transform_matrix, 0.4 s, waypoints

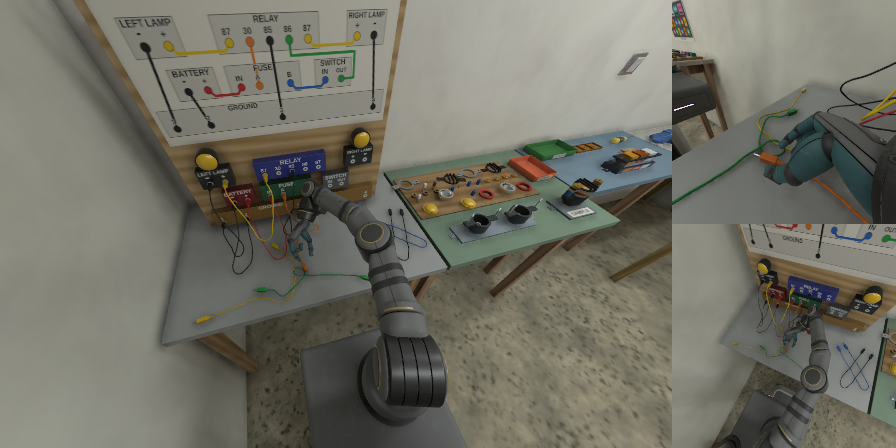R 453 129 41, -65 -16 -74, -25 97 1, 17, tips 13 19 105, 13 60 105, 5 37 62. Base. Head -15 48. Camera 17 139 669, 65 -17 -74, -26 -97 0
matrix: -0.717 -0.250 -0.651 0.453 -0.191 0.968 -0.163 0.129 0.671 0.007 -0.741 0.041; gripper: 0.017; thumb: 0.013 0.019 0.105; index: 0.013 0.060 0.105; middle: 0.005 0.037 0.062
base: 0.000 0.000 0.000
head: -0.260 0.839

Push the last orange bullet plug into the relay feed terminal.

matrix: -0.721 -0.254 -0.645 0.452 -0.186 0.967 -0.173 0.130 0.668 -0.005 -0.744 0.037; gripper: 0.016; thumb: 0.013 0.020 0.105; index: 0.013 0.059 0.105; middle: 0.005 0.037 0.063
head: -0.259 0.839
